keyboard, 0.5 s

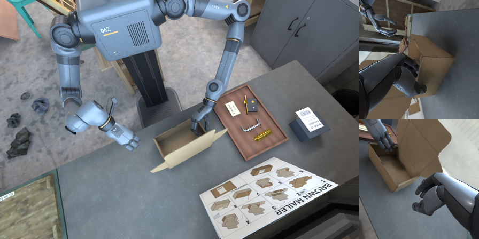R -265 722 209, -1 100 0, 79 1 -61, 23, tips 17 27 123, 25 67 125, 6 67 125, -14 67 121. L 57 816 278, 20 74 -64, 92 9 39, 33, tips 17 -22 124, 26 -72 125, 6 -71 124, -15 -72 121. Base. Camera 1690, -6 92 38, 100 7 0

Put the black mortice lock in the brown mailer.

L> d4 r49 w12 k5 q12 j3 z27 thumb 0 13 0 index 2 -13 0 middle 0 -14 0 ring -2 -13 0
